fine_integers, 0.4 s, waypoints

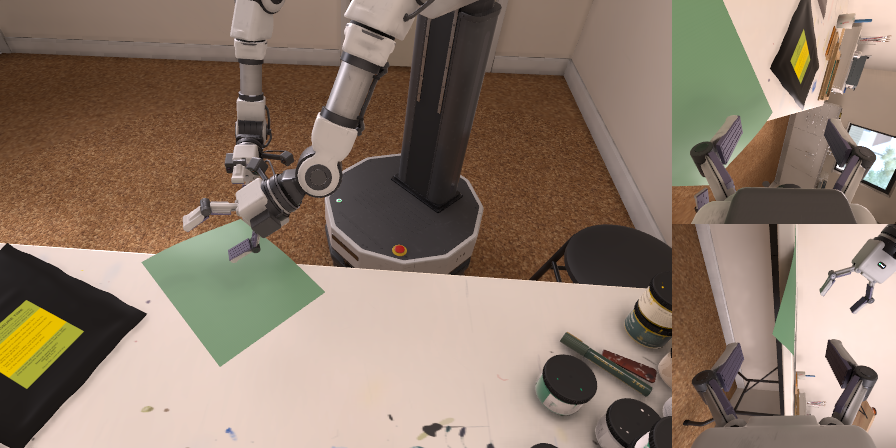R 653 96 734, 63 77 -11, 7 9 99, 96. L 801 267 855, 78 -37 -50, 46 -21 86, 96. Camera 962 789 1428, -44 -53 -73, -77 64 -1
65300,9592,73398,6834,19377,17367,9600,80138,26732,85483,18282,11704,6698,9600

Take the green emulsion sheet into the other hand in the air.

69353,14101,72399,6488,20561,17171,9600,80193,26745,85580,18279,11700,6699,9599
